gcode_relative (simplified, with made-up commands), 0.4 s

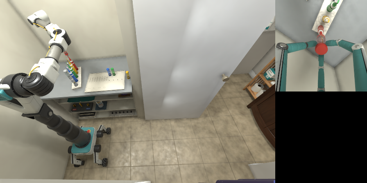R 690 26 331, 0 2 -100, -17 98 2, 26, tips 0 -19 199, 17 10 199, -17 10 199. Base. Camera -408 -776 998, 59 6 -81, -2 -100 -9

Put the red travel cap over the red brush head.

G91 G1 X0.0 Y-2.3 Z-18.3 A-0.4 B0.3 C-0.5 S11.0
